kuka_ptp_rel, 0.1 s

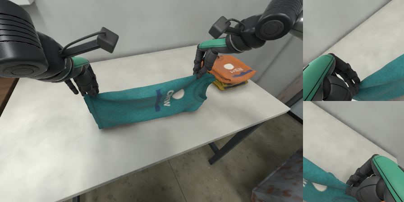R joints 101 69 -77 120 75 -67 42, 522 -190 170, 1 10 -99, 97 23 3, 0, tips 15 38 126, 21 53 126, 4 52 126, -12 48 122, -28 49 110. L joints 86 54 -61 137 56 -103 85, 446 135 170, 5 -7 -100, -97 -23 -3, 0, tips 16 -44 122, 21 -56 125, 4 -55 124, -12 -51 121, -28 -53 109. Torso joints 182. Base. Head -4 36. Camera 175 -6 424, 67 -6 -74, -7 -100 1

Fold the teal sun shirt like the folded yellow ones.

; hold
